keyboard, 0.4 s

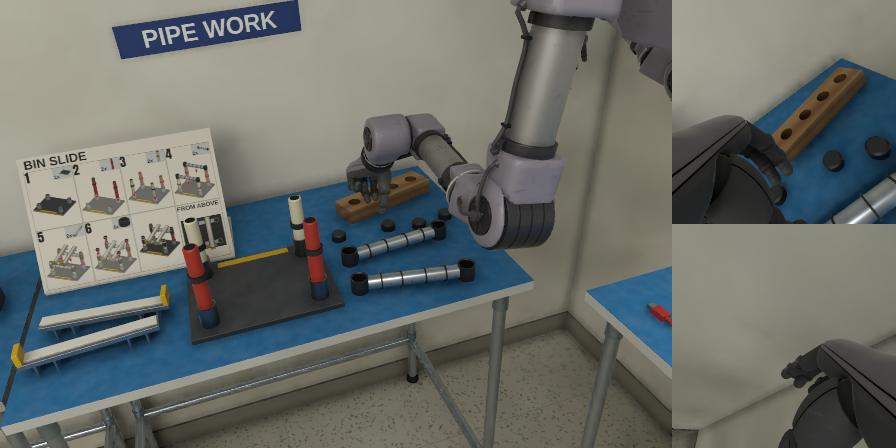R 532 459 1349, 20 98 0, 22 -4 97, 96, tips 15 -12 123, 26 105 124, 5 106 125, -16 106 122, -40 102 103. L 34 583 1015, 0 100 1, 32 1 -95, 43, tips 15 -17 124, 23 -75 125, 5 -76 126, -11 -40 66, -27 -38 59. Base. Camera 1558, -5 53 85, 100 9 0

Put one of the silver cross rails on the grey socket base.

L> d31 f54 q2 x1 thumb 0 -1 0
